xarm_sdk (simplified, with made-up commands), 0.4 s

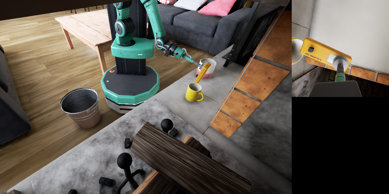R 400 463 638, 58 79 -20, -9 31 95, 0. Camera 1024 198 1024, -70 -3 -71, -6 100 2
arm.set_servo_cartesian([400.0, 463.2, 638.0, 101.8, 14.6, 146.8])
arm.set_gripper_position(0)

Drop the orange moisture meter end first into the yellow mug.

arm.set_servo_cartesian([392.5, 452.6, 637.1, 92.1, 28.0, 144.7])
